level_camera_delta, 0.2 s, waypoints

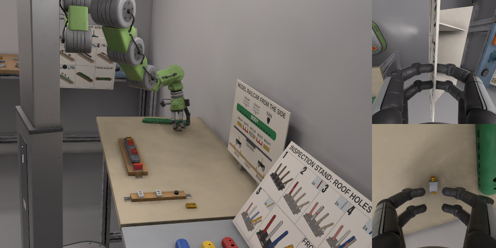R 45 662 1838, 24 97 -8, 30 0 95, 29, tips 18 -22 131, 18 22 131, -18 23 131, -18 -23 131. L -555 353 2135, -10 94 32, -28 -34 90, 0, tips 19 6 130, 18 -8 129, -18 -8 129, -18 6 130. Base. Camera 681, 3 33 94, 100 -9 0

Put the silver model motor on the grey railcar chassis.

R500512500500500499500t500500500i500500500m500500500r500500500 L500499500501500500500t500483487i500527473m500527474r500473477 B500500500
